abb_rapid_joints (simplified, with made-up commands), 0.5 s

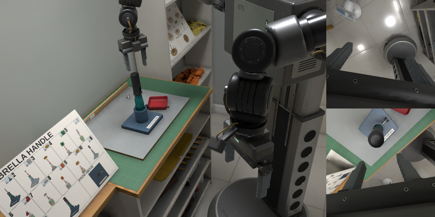R joints 123 41 -126 118 -67 16 -116, 470 -311 336, 0 0 -100, -99 -12 0, 64. L joints -36 130 29 112 -64 24 140, 453 441 382, 0 0 -100, 0 -100 0, 110. Torso joints 842. Base. Camera 757 845 902, -26 -79 -56, -92 37 -10
T_ROB_R: MoveAbsJ [123.2,41.4,-126.2,117.6,-67.3,15.8,-115.6], v10, fine, tool0;
T_ROB_R: g_MoveTo 64.2;
T_ROB_L: MoveAbsJ [-35.8,130.4,29.2,112.4,-64.4,24.0,140.3], v10, fine, tool0;
T_ROB_L: g_MoveTo 110.0;
Set_torso [842.1];
Set_base [0.0,0.0,0.0];

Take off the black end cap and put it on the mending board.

T_ROB_R: MoveAbsJ [121.7,46.5,-128.1,115.3,-68.3,13.4,-110.9], v100, fine, tool0;
T_ROB_L: MoveAbsJ [-35.8,130.4,29.1,112.3,-64.5,24.0,140.2], v10, fine, tool0;
